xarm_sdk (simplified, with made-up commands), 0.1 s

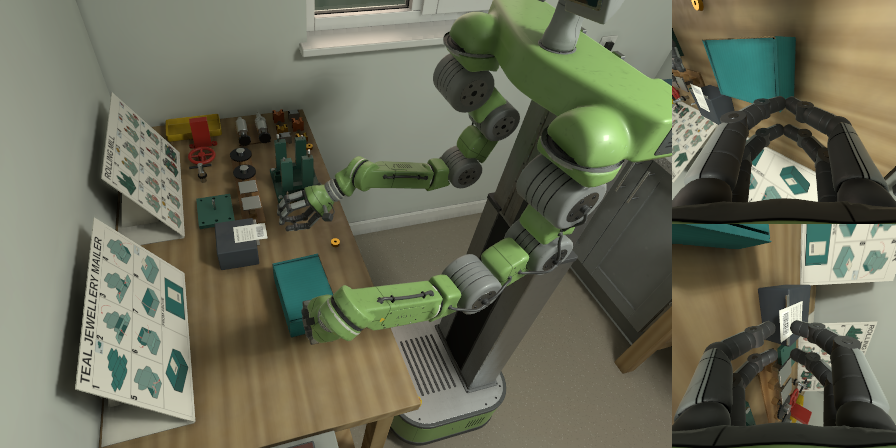R 532 -197 976, 85 -2 -52, 52 -2 85, 16, tips 18 -17 145, 18 15 145, -18 15 145, -18 -16 145. L 532 154 1000, 11 -50 -86, 1 87 -50, 0, tips 18 8 146, 18 -5 146, -18 -7 146, -18 6 146. Base. Camera 664 683 1893, -21 -66 -72, -96 27 4
right.set_servo_cartesian([532.4, -197.1, 976.1, 121.5, -0.4, 88.4])
right.set_gripper_position(107)
right.move_thumb(18.1, -16.9, 145.4)
right.move_index(18.4, 15.1, 145.0)
right.move_middle(-18.4, 14.9, 144.7)
right.move_ring(-18.4, -15.9, 144.6)
left.set_servo_cartesian([532.3, 153.8, 999.9, -149.8, 5.5, -177.4])
left.set_gripper_position(0)
left.move_thumb(18.3, 7.7, 146.2)
left.move_index(18.4, -5.2, 146.3)
left.move_middle(-18.4, -6.6, 145.9)
left.move_ring(-18.4, 6.4, 145.5)
base.move(0.0, 0.0, 0.0)

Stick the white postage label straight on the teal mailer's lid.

right.set_servo_cartesian([544.5, -207.1, 963.4, 118.2, -0.1, 88.1])
right.set_gripper_position(182)
right.move_thumb(18.1, -21.6, 146.2)
right.move_index(18.4, 21.5, 146.7)
right.move_middle(-18.4, 21.1, 146.3)
right.move_ring(-18.4, -21.0, 146.3)
left.set_servo_cartesian([533.4, 153.2, 999.4, -149.9, 5.0, -177.2])
left.move_thumb(18.3, 5.4, 145.2)
left.move_index(18.4, -1.2, 144.5)
left.move_middle(-18.4, -3.3, 144.7)
left.move_ring(-18.4, 3.2, 144.1)
base.move(-0.2, 0.0, 0.0)
